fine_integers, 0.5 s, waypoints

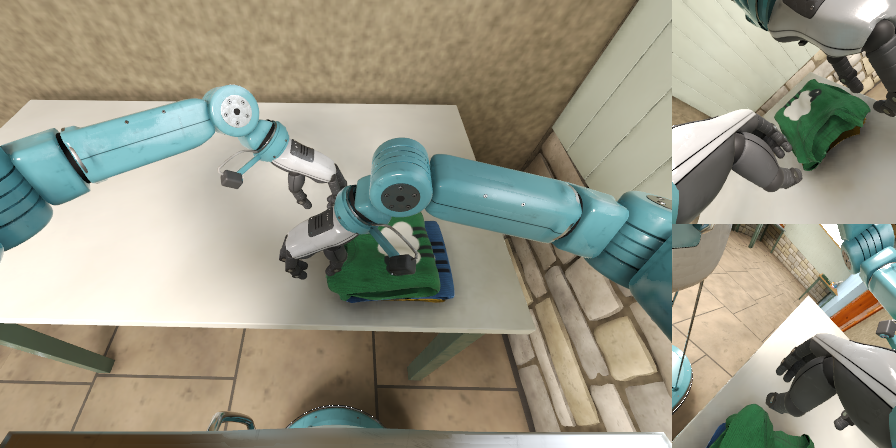R 363 32 919, 0 0 -100, -1 100 0, 29, tips 15 25 124, 21 69 125, 4 68 125. L 505 32 918, 0 -7 -100, -3 100 -7, 28, tips 15 -25 125, 21 -68 125, 4 -68 125. Base. Head 0 54. Camera 137 0 1362, 58 0 -81, 0 -100 0
36287,3244,91916,157,-31410,28,2851,1498,2491,12432,2126,6861,12528,427,6824,12502,50475,3244,91829,-435,31357,-1088,2775,1521,-2523,12461,2083,-6767,12541,410,-6828,12528,0,0,0,10,9503

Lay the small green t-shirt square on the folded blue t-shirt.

39502,-15509,95119,184,-31301,-1535,2849,1495,2546,12418,2129,6853,12530,424,6814,12503,50474,3224,91822,-436,31355,-1086,2787,1536,-2498,12464,2080,-6790,12546,413,-6837,12525,3,17,0,9,9500
